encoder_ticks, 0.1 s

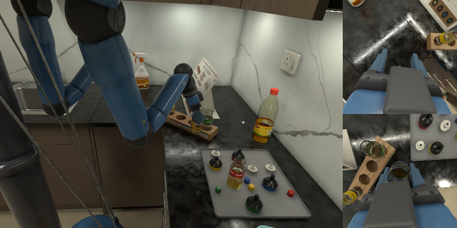R joints -15 13 107 -18 -105 44, 542 -160 152, 30 -23 -93, -59 -80 1, 53. L joints 20 -6 130 12 -88 -16, 481 308 185, 61 0 -79, 0 -100 0, 66. Torso joints 776. Base. Camera -138 -650 616, 63 61 -48, 71 -70 5
1877,2191,3266,1843,853,2554,53,2270,1976,3531,2185,1047,1864,66,776,0,0,2048

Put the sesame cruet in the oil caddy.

1839,2264,3158,1841,882,2591,47,2271,1975,3531,2186,1047,1863,66,776,0,0,2048
